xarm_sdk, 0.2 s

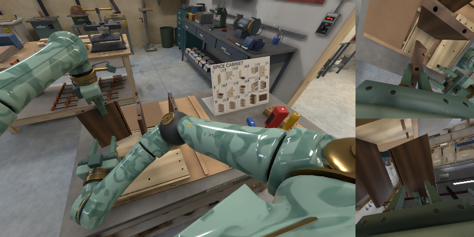R 492 43 1048, 96 -28 -2, 28 96 0, 50. L 582 9 1117, 0 -3 -100, -100 -2 0, 16. Base. Head -30 45. Camera 113 -40 1454, 61 -35 -71, -50 -87 0
right.set_servo_cartesian([492.2, 42.8, 1048.3, -177.4, 89.1, 166.0])
right.set_gripper_position(390)
left.set_servo_cartesian([581.7, 8.8, 1116.8, 179.8, -1.9, -89.0])
left.set_gripper_position(121)
base.move(0.0, 0.0, 0.0)
head.move(-30.1, 45.0)

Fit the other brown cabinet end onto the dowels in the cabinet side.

right.set_servo_cartesian([492.1, 42.6, 1048.5, -179.3, 89.1, 164.1])
left.set_servo_cartesian([583.6, 9.1, 1117.5, 179.7, -1.5, -69.9])
left.set_gripper_position(0)
head.move(-29.9, 45.0)
